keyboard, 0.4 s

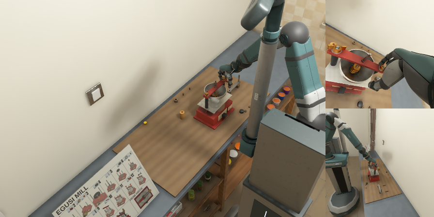R 239 1135 1297, 0 100 0, -46 0 89, 41, tips 16 8 124, 16 84 126, 6 43 74. Base. Camera 1378, -6 71 70, 100 8 0

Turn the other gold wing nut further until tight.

> w2 z9 index -1 1 0
